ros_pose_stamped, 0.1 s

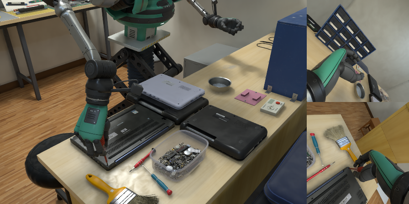R 318 -678 85, -13 23 -96, 25 -93 -26, 10, tips 15 32 124, 24 57 125, 6 56 125, -10 44 56, -22 42 50. L 363 212 207, 37 -93 -2, -93 -36 -3, 42, tips 15 -18 124, 23 -75 126, 6 -75 125, -10 -40 66, -21 -39 60. Base. Camera 765 -1092 584, -47 72 -51, 84 54 -2
right_pose: {position: {x: 0.3184, y: -0.6776, z: 0.0848}, orientation: {x: -0.982, y: -0.133, z: 0.050, w: 0.124}}
right_gripper: {position: 0.0098}
right_thumb: {thumb_x: 0.0147, thumb_y: 0.0318, thumb_z: 0.1243}
right_index: {index_x: 0.0243, index_y: 0.0573, index_z: 0.1254}
right_middle: {middle_x: 0.0059, middle_y: 0.0561, middle_z: 0.1248}
right_ring: {ring_x: -0.0101, ring_y: 0.0441, ring_z: 0.0558}
right_little: {little_x: -0.0216, little_y: 0.0423, little_z: 0.0504}
left_pose: {position: {x: 0.3626, y: 0.2120, z: 0.2068}, orientation: {x: 0.583, y: -0.412, z: 0.585, w: 0.385}}
left_gripper: {position: 0.0418}
left_thumb: {thumb_x: 0.0145, thumb_y: -0.0181, thumb_z: 0.1245}
left_index: {index_x: 0.0232, index_y: -0.0748, index_z: 0.1256}
left_middle: {middle_x: 0.0059, middle_y: -0.0749, middle_z: 0.1254}
left_ring: {ring_x: -0.0102, ring_y: -0.0404, ring_z: 0.0661}
left_little: {little_x: -0.0214, little_y: -0.0388, little_z: 0.0596}
base: {forward: 0.0000, left: 0.0000, turn_left: 0.000}

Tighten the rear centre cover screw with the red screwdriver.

right_pose: {position: {x: 0.3185, y: -0.6775, z: 0.0796}, orientation: {x: -0.984, y: -0.115, z: 0.051, w: 0.129}}
right_gripper: {position: 0.0006}
right_thumb: {thumb_x: 0.0177, thumb_y: 0.0523, thumb_z: 0.1169}
right_index: {index_x: 0.0224, index_y: 0.0488, index_z: 0.1220}
right_middle: {middle_x: 0.0058, middle_y: 0.0506, middle_z: 0.1218}
right_ring: {ring_x: -0.0099, ring_y: 0.0436, ring_z: 0.0557}
right_little: {little_x: -0.0212, little_y: 0.0424, little_z: 0.0505}
left_pose: {position: {x: 0.3632, y: 0.2113, z: 0.2067}, orientation: {x: 0.584, y: -0.412, z: 0.584, w: 0.385}}
left_gripper: {position: 0.0420}
left_thumb: {thumb_x: 0.0146, thumb_y: -0.0182, thumb_z: 0.1245}
left_index: {index_x: 0.0232, index_y: -0.0749, index_z: 0.1255}
left_middle: {middle_x: 0.0059, middle_y: -0.0750, middle_z: 0.1254}
left_ring: {ring_x: -0.0102, ring_y: -0.0405, ring_z: 0.0656}
left_little: {little_x: -0.0211, little_y: -0.0388, little_z: 0.0596}
